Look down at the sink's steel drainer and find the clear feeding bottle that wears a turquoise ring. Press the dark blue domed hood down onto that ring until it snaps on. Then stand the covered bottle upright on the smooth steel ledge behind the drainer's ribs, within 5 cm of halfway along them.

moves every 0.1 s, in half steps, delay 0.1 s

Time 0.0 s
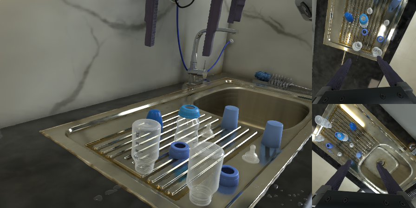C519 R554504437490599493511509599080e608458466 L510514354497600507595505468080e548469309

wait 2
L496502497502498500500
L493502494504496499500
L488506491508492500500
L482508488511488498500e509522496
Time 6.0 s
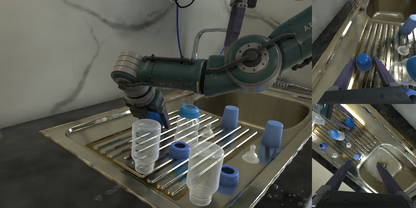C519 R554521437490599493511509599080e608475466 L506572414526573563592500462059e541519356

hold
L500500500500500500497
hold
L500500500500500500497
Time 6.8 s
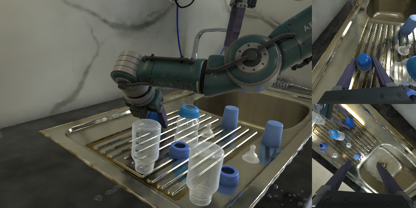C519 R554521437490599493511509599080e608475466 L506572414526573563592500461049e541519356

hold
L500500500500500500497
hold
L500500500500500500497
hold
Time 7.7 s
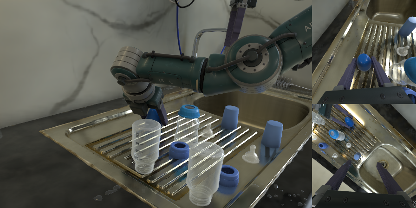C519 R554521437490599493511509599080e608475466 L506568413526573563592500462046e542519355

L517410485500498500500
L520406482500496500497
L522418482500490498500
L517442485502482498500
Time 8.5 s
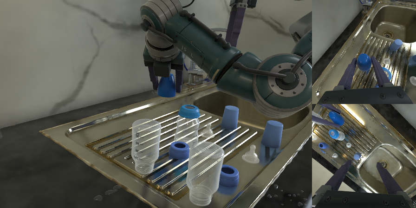C519 R554521437490599492511509599080e608475466 L512546408509573567599500486045e549525341

L506500489500460500500
L506500489500462500500
L506500491502468500500
L504500493502478498500
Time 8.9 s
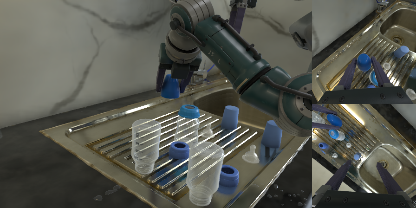C519 R554521437490599492511509599080e608475466 L513546406491573568599500513045e558530337

L501500496500488498500
hold
hold
L502500500
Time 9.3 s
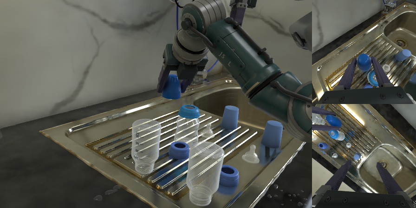C519 R554521437490599493511509599080e608475466 L514546405488573567598499518045e559530337

hold
L502500498
L508500491
L518500483
L533502470
L543504462
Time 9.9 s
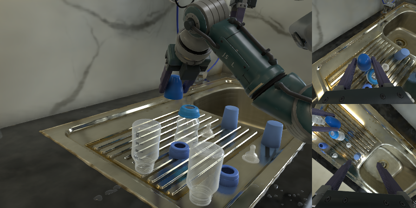C519 R554521437490599492511509599080e608475466 L516546403488573567598499518045e562531334

L543506462
L535510471
L520518484500500500500
L508526493
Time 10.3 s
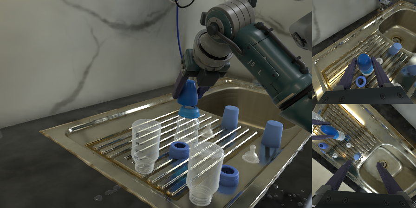C519 R554521437490599492511509599080e608475466 L524547396488573567598500518046e571532329

L502528498
L500522500500500500507
L500514500
hold
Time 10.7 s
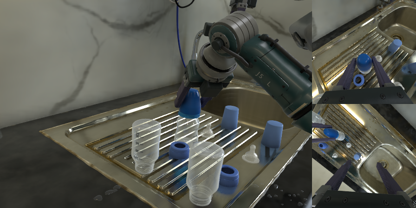C519 R554521437490599493511509599080e608475466 L524552396488573567598500518048e573533329

L500502498498500500507
hold
hold
hold
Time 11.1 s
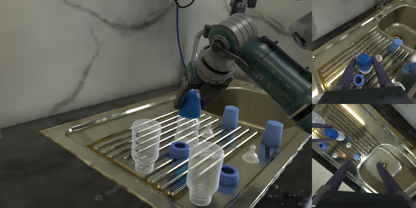C519 R554521437490599493511509599080e608475466 L524552396488573567598500518050e573533329

hold
L500502500500498500492
L500504500
L502506500498500500500
L502510498
L502514498
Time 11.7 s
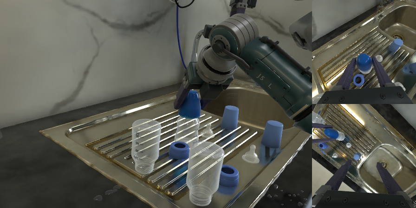C519 R554521437490599493511509599080e608475466 L524552396487573567598500518049e574533329

L505518497496500497500
L505522497
L507524495494500499500
hold
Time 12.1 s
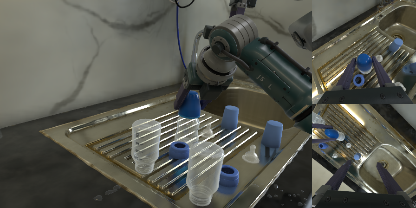C519 R554521437490599493511509599080e608475466 L524553396487573567598500518049e574533329

L507524495
hold
hold
L503516496
L502504498496500497500
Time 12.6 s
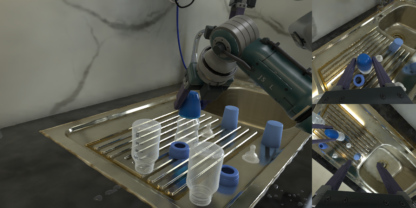C519 R554521437490599493511509599080e608475466 L524552396487573567598500518049e574533329

L500488498
L500470500500500498500
L498462502
L498470500
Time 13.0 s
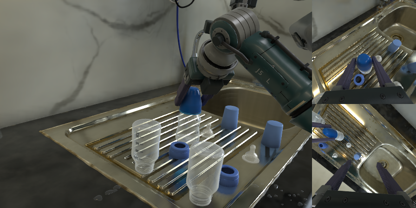C519 R554521437490599493511509599080e608475466 L524548396488573567598500518049e571533329

L500484500500500500500
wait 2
L500500500
hold
L495500505
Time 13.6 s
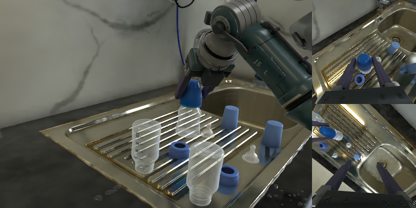C519 R554521437490599493511509599080e608475466 L524546396488573567598500518049e570532329

L484500517
L467498538
L447498558
L431498575
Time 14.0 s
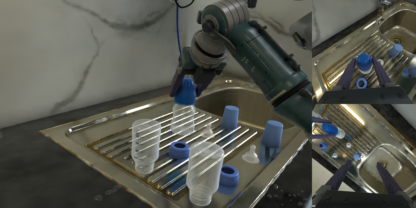C519 R554521437490599493511509599080e608475466 L518546402488573567598499518049e563531334

L423498586
L420498589502498502500
L420498589
L425500584
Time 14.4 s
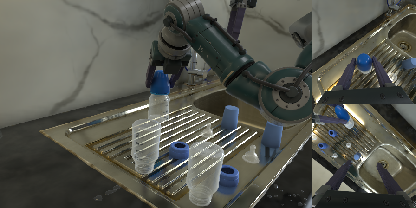C519 R554521437490599493511508599080e608475466 L503546420488573567598499518049e549527349

L436502572
L452514553
L473526529
L491532512500498500500
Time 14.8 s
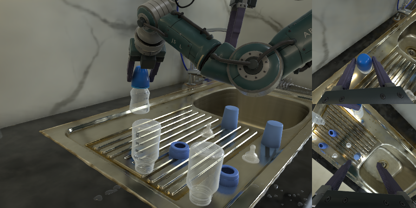C519 R554521437490599493511508599080e608475466 L493548431488573567598500519049e544521360

L498528502
L500518500
L500508500
hold
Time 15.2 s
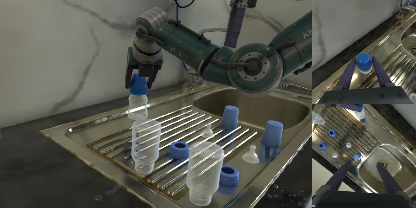C519 R554521437490599493511509599080e608475466 L493552431487573567598500519049e545522360

hold
L500500500
L500500500500500500517
hold
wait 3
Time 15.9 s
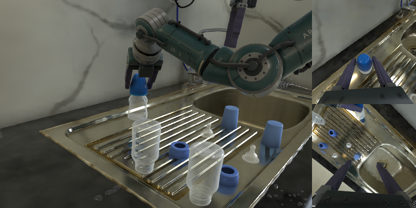C519 R554521437490599493511509599080e608475466 L493552431487573567598500519060e545522360

hold
L500500498500500500507
L502490490
L505478478500500500507
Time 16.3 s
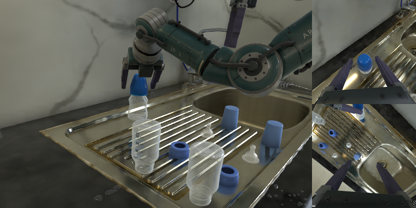C519 R554521437490599493511509599080e608475466 L493552431487573567598500519073e545522360

L507456465
L510438453
L511426447
L509424449e483482464
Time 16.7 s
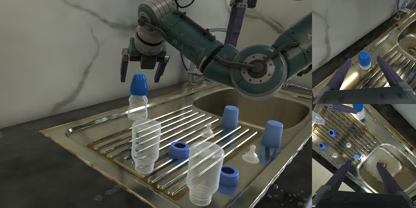C519 R554521437490599492511509599080e608475466 L494543423487573567598500520080e544521354

L507436458
L506456473
L504478489
hold
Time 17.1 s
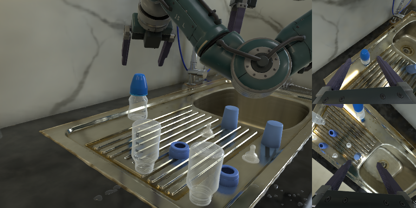C519 R554521437490599492511509599080e608475466 L496531416487573567598500520080e541519350

hold
hold
hold
hold
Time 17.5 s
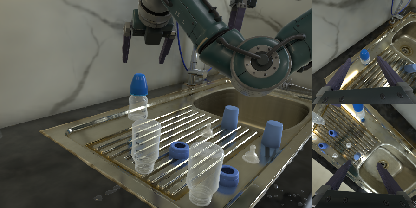C519 R554521437490599493511509599080e608475466 L496531416487573567598500519080e541519350

hold
hold
hold
hold
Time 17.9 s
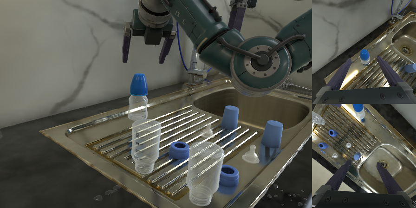C519 R554521437490599493511509599080e608475466 L496531416487573567598500519080e541519350

hold
hold
hold
hold
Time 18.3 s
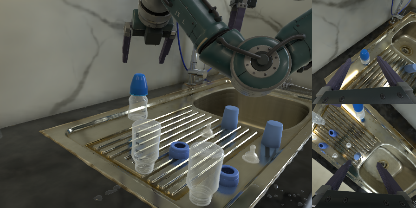C519 R554521437490599493511509599080e608475466 L496531416487573567598500519080e541519350

done
